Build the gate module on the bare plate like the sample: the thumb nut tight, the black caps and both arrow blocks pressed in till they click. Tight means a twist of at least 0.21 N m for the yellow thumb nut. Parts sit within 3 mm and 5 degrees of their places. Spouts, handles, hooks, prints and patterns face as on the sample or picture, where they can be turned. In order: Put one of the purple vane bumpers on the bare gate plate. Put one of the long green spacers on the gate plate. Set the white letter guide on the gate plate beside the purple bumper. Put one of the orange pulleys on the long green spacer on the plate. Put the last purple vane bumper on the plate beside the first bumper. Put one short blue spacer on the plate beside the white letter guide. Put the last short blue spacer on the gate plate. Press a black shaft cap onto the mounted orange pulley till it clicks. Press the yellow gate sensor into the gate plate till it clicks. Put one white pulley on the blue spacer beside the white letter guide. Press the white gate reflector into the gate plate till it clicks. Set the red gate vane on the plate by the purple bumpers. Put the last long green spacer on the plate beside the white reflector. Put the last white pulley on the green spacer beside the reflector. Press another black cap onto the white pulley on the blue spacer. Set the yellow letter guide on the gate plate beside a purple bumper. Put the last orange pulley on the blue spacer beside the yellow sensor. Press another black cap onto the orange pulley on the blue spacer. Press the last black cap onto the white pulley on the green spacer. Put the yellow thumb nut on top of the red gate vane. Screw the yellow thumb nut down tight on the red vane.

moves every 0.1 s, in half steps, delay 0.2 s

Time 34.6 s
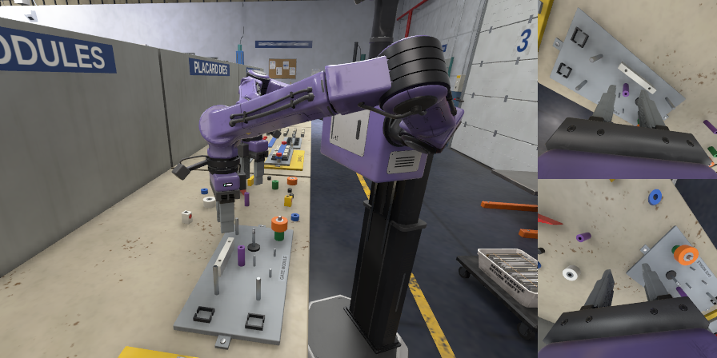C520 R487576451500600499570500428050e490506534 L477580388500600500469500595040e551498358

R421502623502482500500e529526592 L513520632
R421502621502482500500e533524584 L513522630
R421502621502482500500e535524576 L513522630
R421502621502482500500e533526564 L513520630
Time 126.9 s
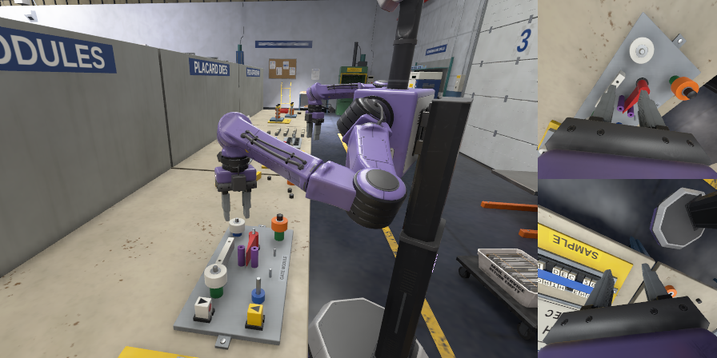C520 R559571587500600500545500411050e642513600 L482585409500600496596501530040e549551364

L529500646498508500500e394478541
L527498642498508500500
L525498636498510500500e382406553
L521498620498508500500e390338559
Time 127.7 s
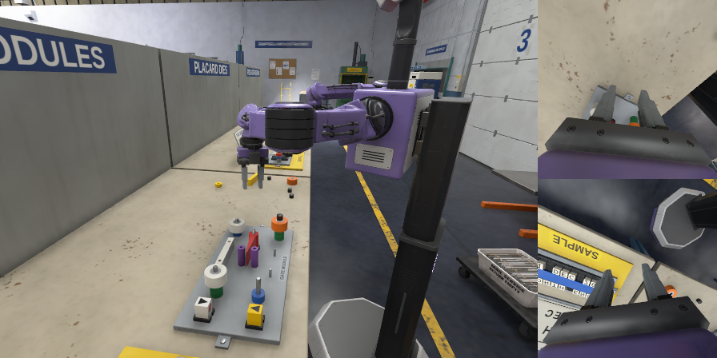C520 R559571587500600500545500411050e642513600 L490585458500600491598501520040e510521380

L527500646500508498500
L529500650500508498500
L529500650500508498500
L531500648500508500500
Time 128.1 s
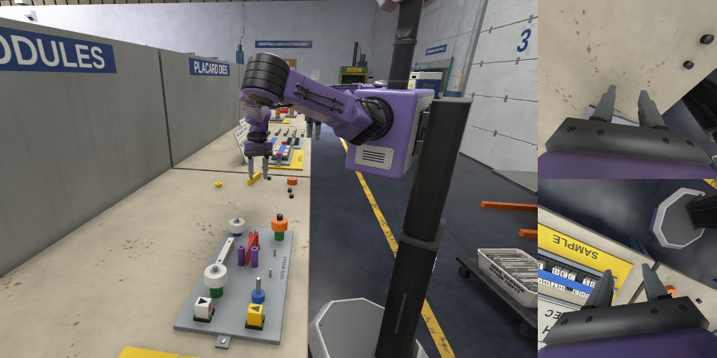C520 R559571587500600500545500411050e642513600 L494585482501599488599501516040e498501406

L529500648500508500500
L529500648500508500500
L527504650500508500500
L527510648500508500500
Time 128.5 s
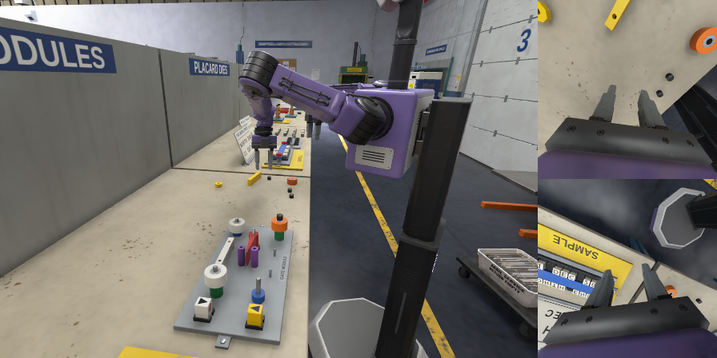C520 R559571587500600500545500411050e642513600 L498585509501599486599501511040e495498436

L527522638500508500500
L523532626
L517540594
L510542558
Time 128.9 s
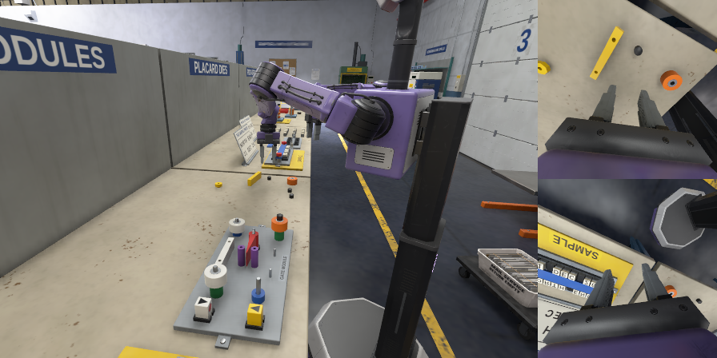C520 R559571587500600500545500411050e642513600 L503588535501599484600500506040e500502462

L502530524
L498514508
L496502502
hold
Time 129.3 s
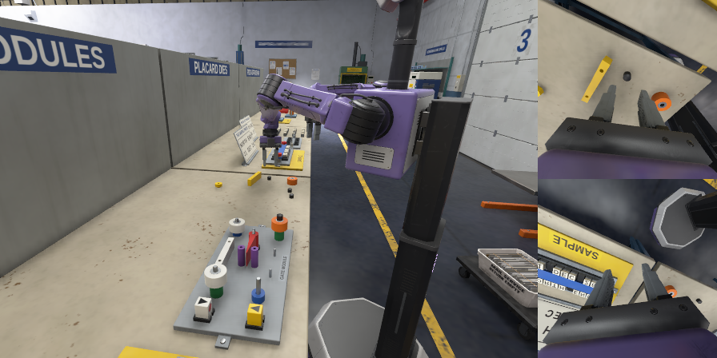C520 R559571587500600500545500411050e642513600 L505594545501599484600500505040e506510475

hold
L498518500
L498540500
L498564498
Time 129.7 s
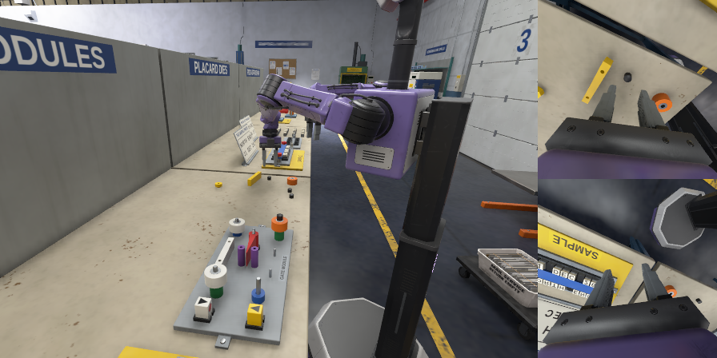C520 R559571587500600500545500411050e642513600 L504594545500599485600501505040e506510475

L498572500
L498560500
L500540500
hold
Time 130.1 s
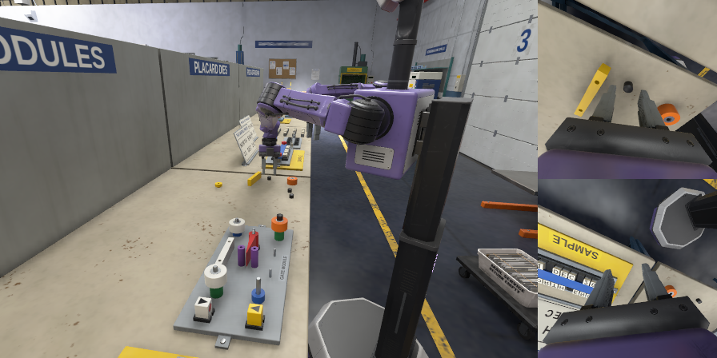C520 R559571587500600500545500411050e642513600 L504604545500599485600500505040e506516477

hold
L500500500
L500500500500500500460
hold
L500500500
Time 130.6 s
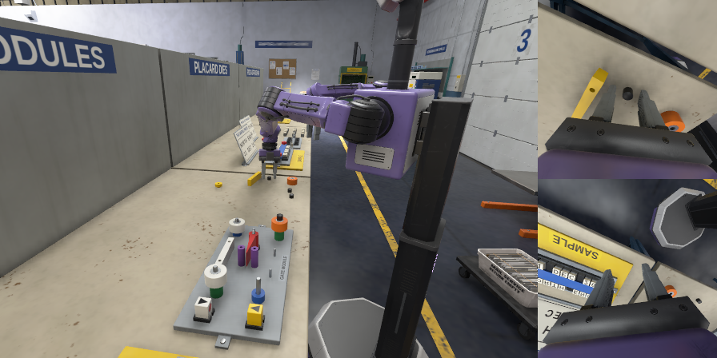C520 R559571587500600500545500411050e642513600 L504609545500599485600501505040e506519477

hold
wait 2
L500482500
L500462496
L496430482500502500500
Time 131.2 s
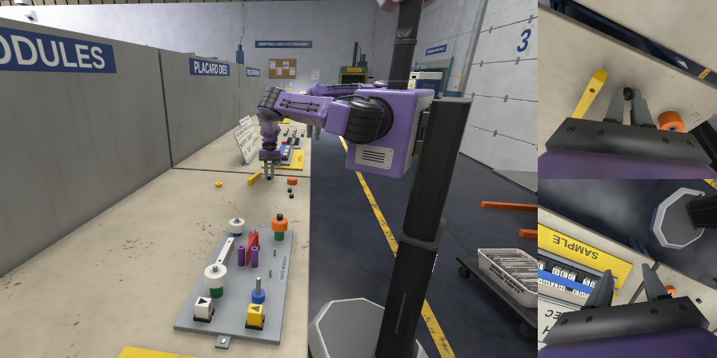C520 R559571587500600500545500411050e642513600 L504609545500599485600501505017e506520477

L490410458
L481408424500504500500
L475424390500506498500
L469452366498506498500
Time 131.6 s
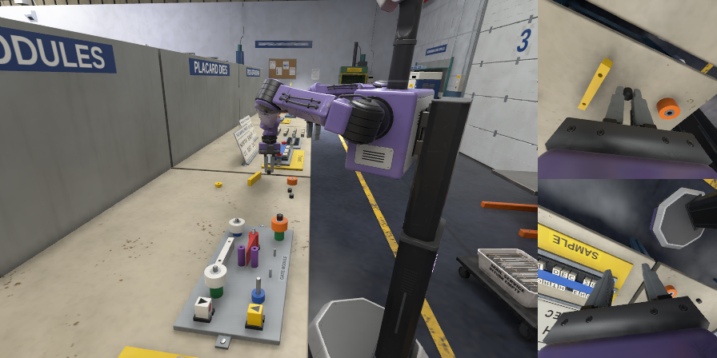C520 R559571587500600500545500411050e642513600 L503599542500599485600501504017e504512473

L467472356498506498500
L467488354498508500500
L467494354498508500500
L467498354496508500500
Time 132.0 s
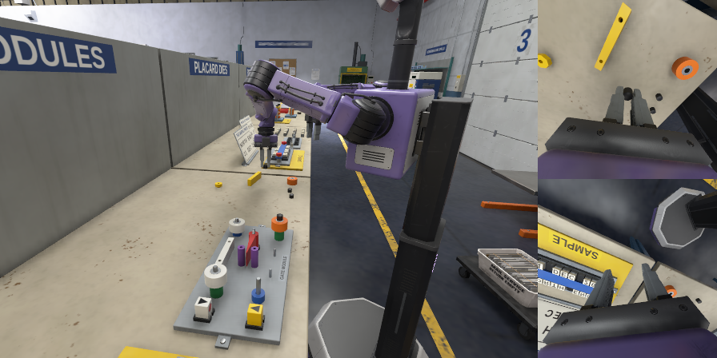C520 R559571587500600500545500411050e642513600 L499588520500599486600500501017e496501450

L465500352496508500500
L465500352498508500500
L465500352498508500500
L467500352498508500500e541522354
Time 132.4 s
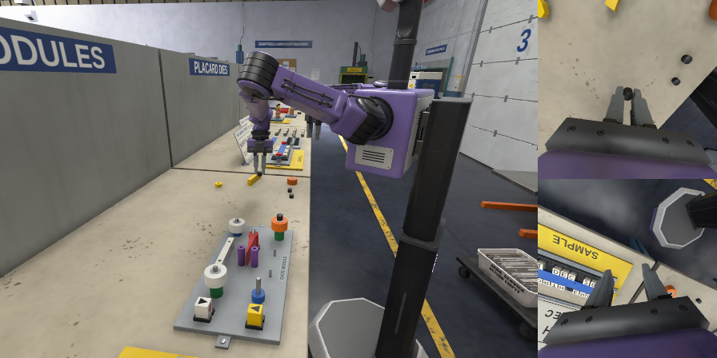C520 R559571587500600500545500411050e642513600 L493587493499599486600501495017e495498424

L469502356496506500500e549542358
L475502380496506500500e549560376
L479502404e545588398
L481502420496506500500e545630414
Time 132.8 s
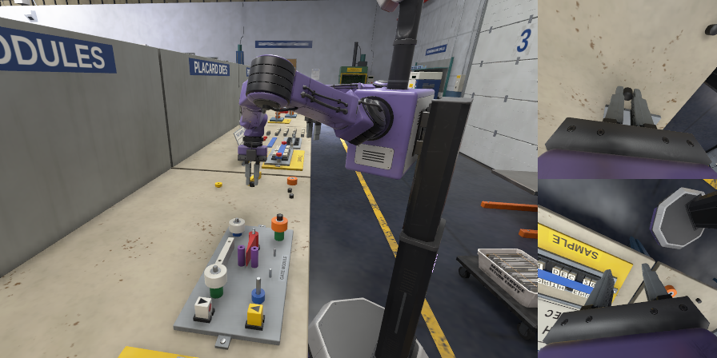C520 R559571587500600500545500411050e642513600 L487587466498599486600501491017e502503396

L483502428498506500500e557682426
L483504418498506500500e572686445
L481506400498504500500e586636453
L479506386
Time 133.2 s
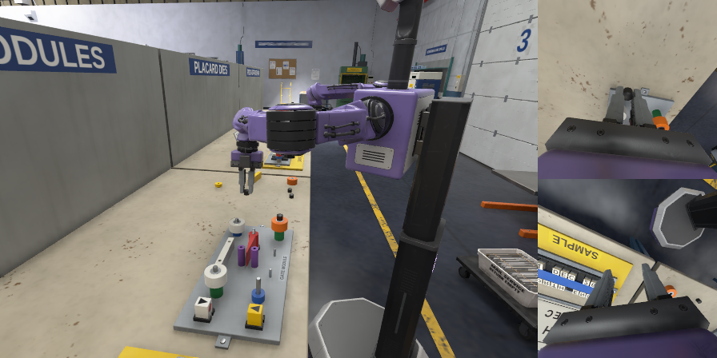C520 R559571587500600500545500411050e642513600 L484587450498599486599501487017e512527378

L477508386496502500500
L481512406
L487518436
L492518466
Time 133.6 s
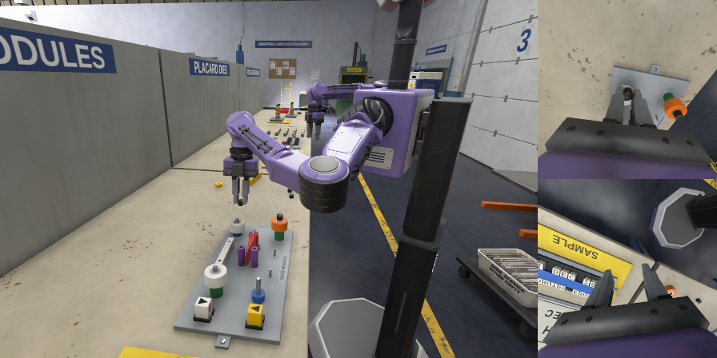C520 R559571587500600500545500411050e642513600 L481588431497599487599501485017e529547370

L496512486
hold
hold
hold
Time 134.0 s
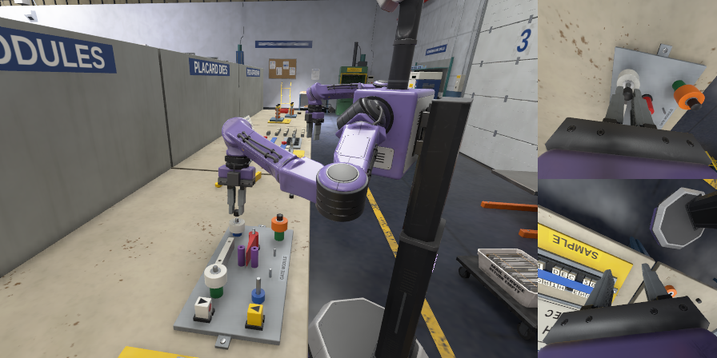C520 R559571587500600500545500411050e642513600 L479591423498599486599500484017e535549368

L500506500
L500514500498500500500
L500518500
L500520500
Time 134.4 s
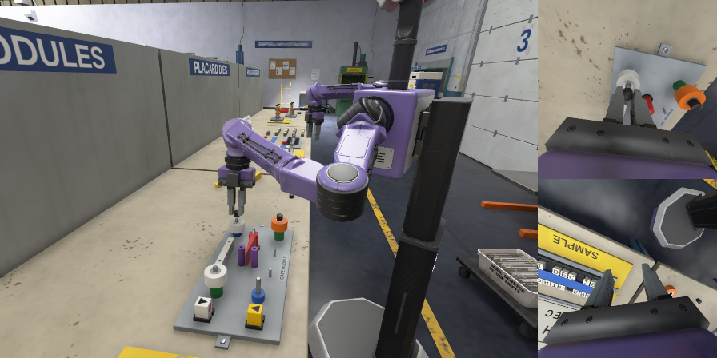C520 R559571587500600500545500411050e642513600 L479591423498599485599500484017e535549368

L500520500
L500522500
L500520498
L500520498
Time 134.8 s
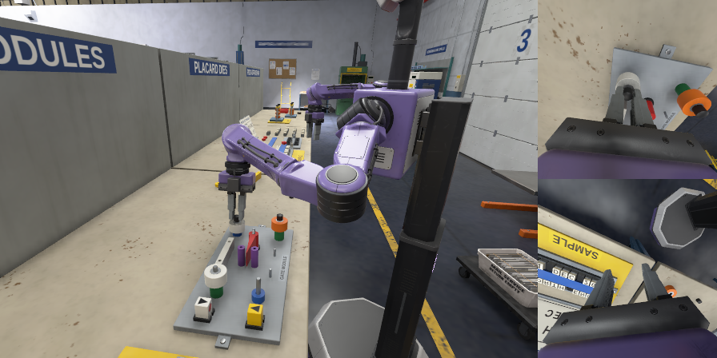C520 R559571587500600500545500411050e642513600 L479595423498599485599500484017e535550368

L500524498
L500524496
hold
hold
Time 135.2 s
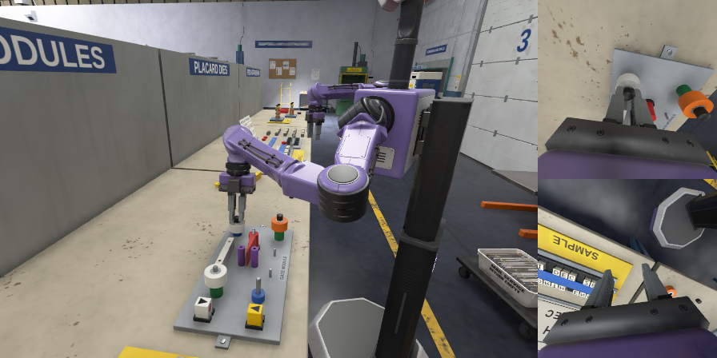C520 R559571587500600500545500411050e642513600 L479596423496599484599501484017e535550368

L500516498
L500506498
L500502498
L500498498
hold
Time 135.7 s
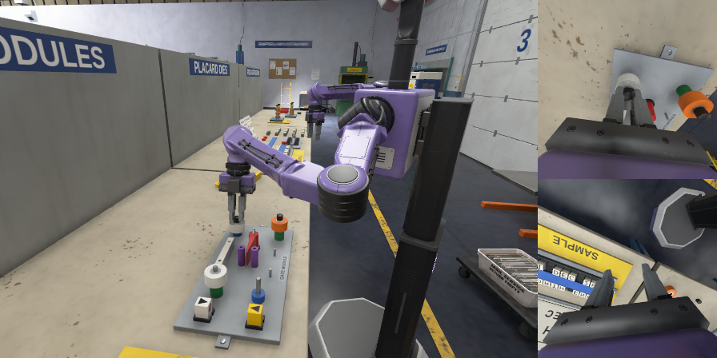C520 R559571587500600500545500411050e642513600 L479596423497599484599501484017e535550368

hold
L500498500500500500514
hold
hold
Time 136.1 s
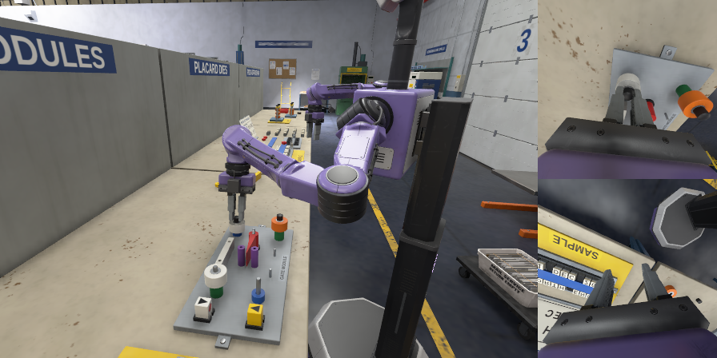C520 R559571587500600500545500411050e642513600 L479596423497599485599500484017e535550368

hold
L502496500
L502484500
L502468506500500500507
L504462540e464484512
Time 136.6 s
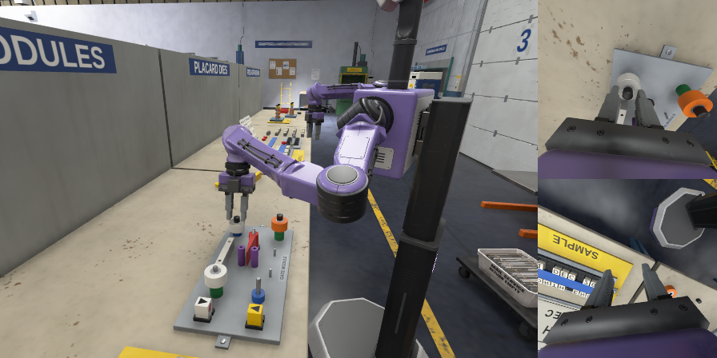C520 R559571587500600500545500411050e642513600 L479595423497599485599500484031e535550368

L507466580502502500500
L511476618502506498500
L511486632504508498500e392408553
L509492622504508500500e398340555
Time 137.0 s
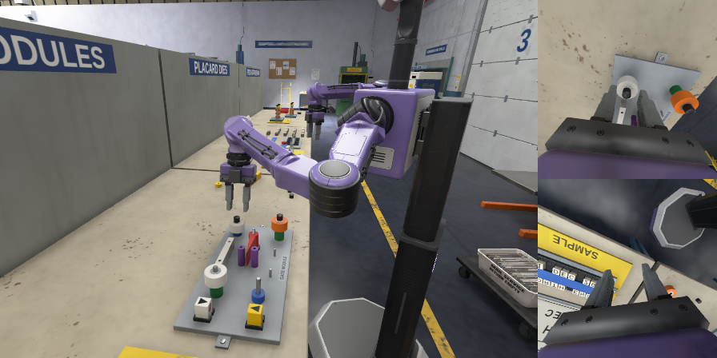C520 R559570587500600500545500411050e642513600 L480589429497599485599501484038e529547370

L509496606506504500500e417314571
L511498602508502498500
L517502622510506496500
L515502638510508498500
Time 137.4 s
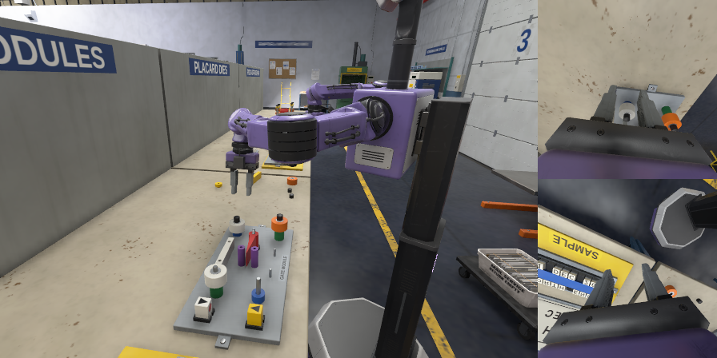C520 R559571587500600500545500411050e642513600 L480587451496599486598501479038e510521380

L515502648510510498500
L517502650510508496500
L519500648510508496500
L519500648510508496500
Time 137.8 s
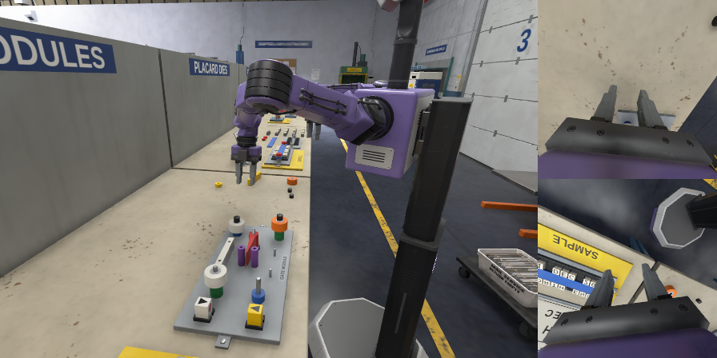C520 R559571587500600500545500411050e642513600 L482587474497599490597500475038e499503403

L517500646510510498500
L517502648510510498500
L517506646508510498500
L515512644508508498500
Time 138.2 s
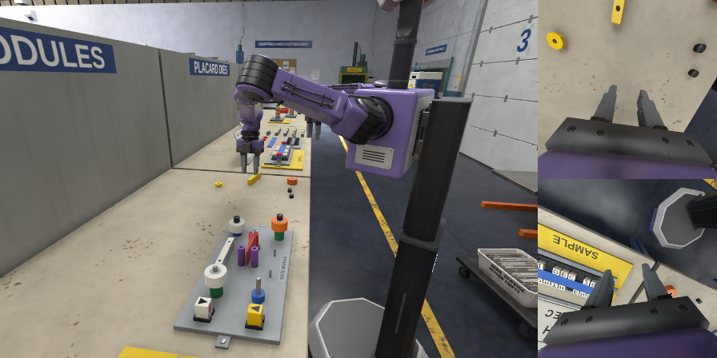C520 R559571587500600500545500411050e642513600 L485587502499600494595500470038e494500428

L515520634508508498500
L513526616
L509532582
L504532550
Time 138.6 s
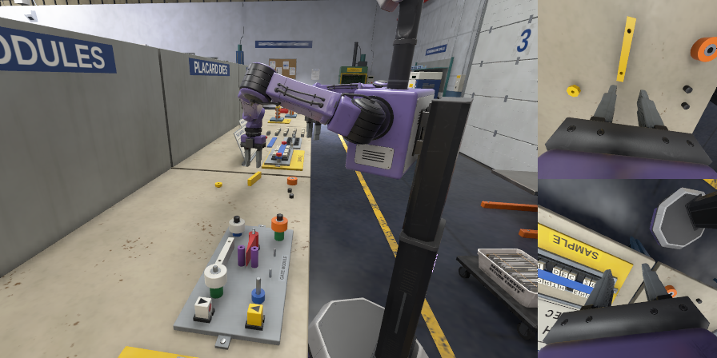C520 R559571587500600500545500411050e642513600 L487589528499600498594500465038e495505451

L502522522
L500510506
hold
hold
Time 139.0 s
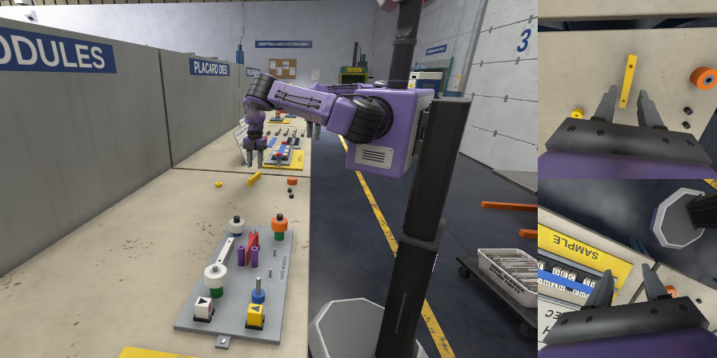C520 R559571587500600500545500411050e642513600 L488595539500600499593500464038e498510462

hold
L500518500
L500538500
L498558500500502500500
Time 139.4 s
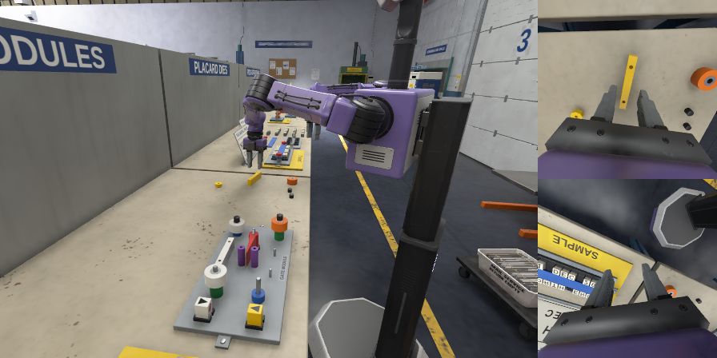C520 R559571587500600500545500411050e642513600 L488595539500600500593500464038e497510461

L498566500
L500556500
L500536500
L500516500
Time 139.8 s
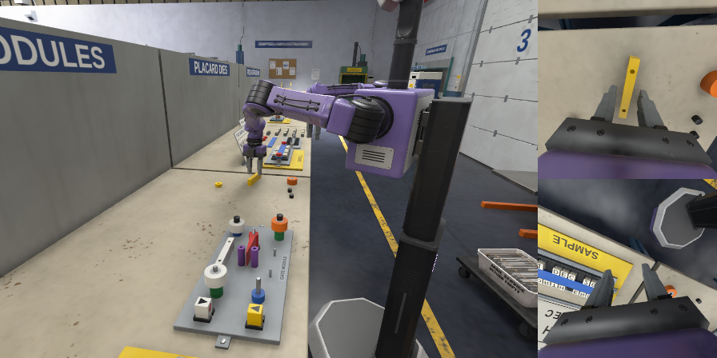C520 R559571587500600500545500411050e642513600 L487604539500600500593500463038e497515463

hold
hold
L500500500500500500462
hold
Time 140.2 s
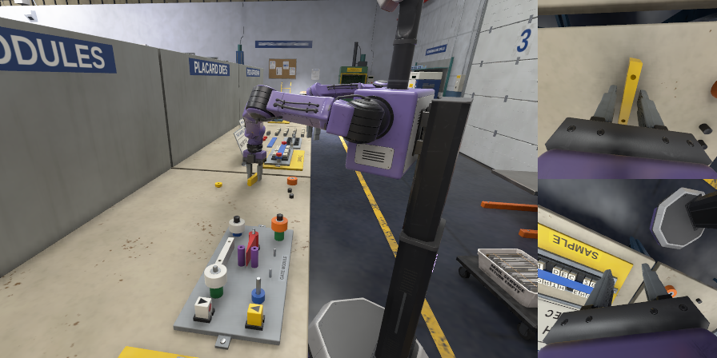C520 R559571587500600500545500411050e642513600 L488609539500600500593500463038e497518464

hold
hold
hold
hold
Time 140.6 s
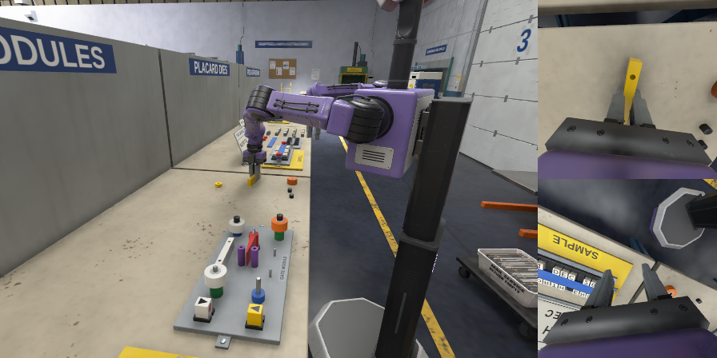C520 R559571587500600500545500411050e642513600 L488609539500600500593500463015e497518464

L500484498
L500462496
L500430484
L500408464500498500500
L497406430
L495420396500496498500
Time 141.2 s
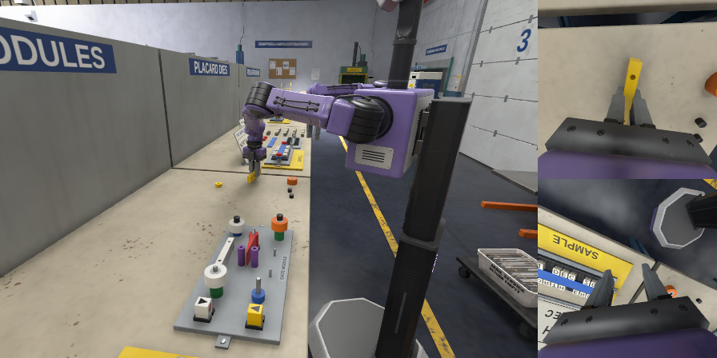C520 R559571587500600500545500411050e642513600 L487603538499600500593500463015e497515462

L493446370498494498500
L493466358498494498500
L493484354498494500500
L493492354498494500500
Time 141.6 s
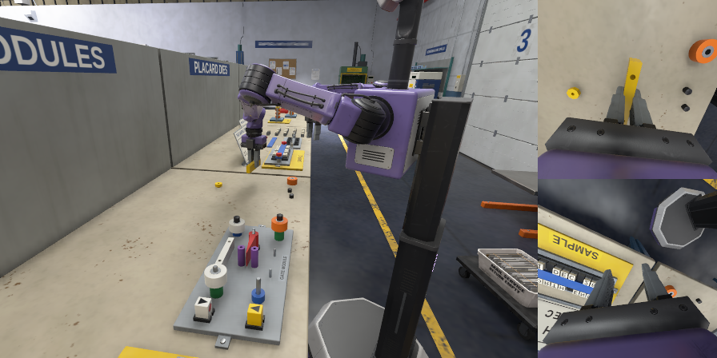C520 R559571587500600500545500411050e642513600 L487588522499600501594501465015e494504443

L495498354498494500500
L495500352498494498500
L493502352498494498500
L493500352498494500500
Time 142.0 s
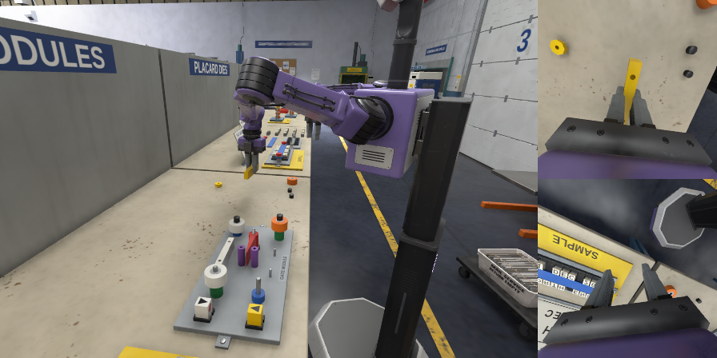C520 R559571587500600500545500411050e642513600 L486585495499600501595501469015e495502416

L495500358496494500500
L497502368496494500500
L499502372e595676391
L501504368498494500500e617676415
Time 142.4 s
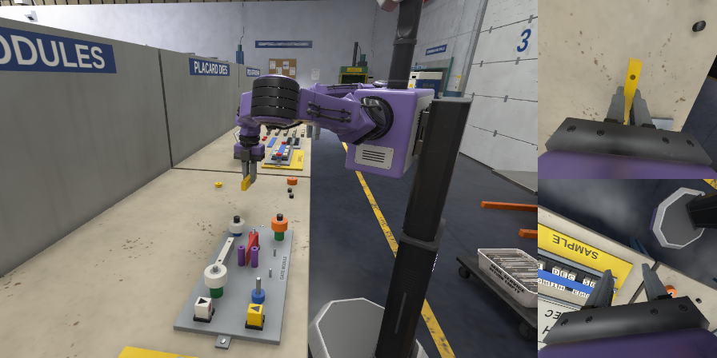C520 R559571587500600500545500411050e642513600 L486585468499600501596501473015e505513388

L503504354496492498500
L507502348496492498500
L515500350496492500500
L523500352496492500500
